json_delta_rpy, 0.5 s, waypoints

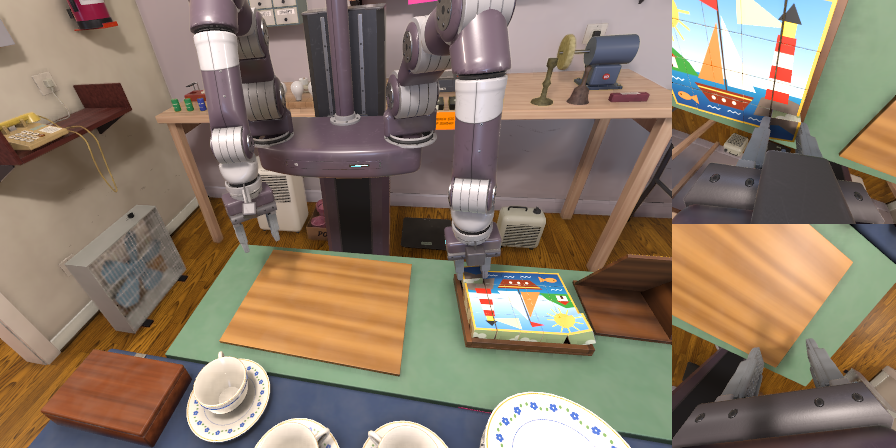R 368 -123 901, 0 0 -100, 65 -76 0, 60. L 338 333 826, -18 15 -97, 7 -98 -16, 38. Base. Camera 894 202 1357, -78 -22 -59, -20 98 -9

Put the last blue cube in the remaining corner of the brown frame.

{"right": {"position": {"x": 0.2, "y": 0.6, "z": 0.2}}, "left": {"position": {"x": 0.0, "y": 0.0, "z": -8.0}, "rotation": {"roll": 0.1, "pitch": -0.1, "yaw": 0.0}, "grip": 0.00}, "base": {"forward": 0.0, "left": -0.1, "turn_left": 0.0}}
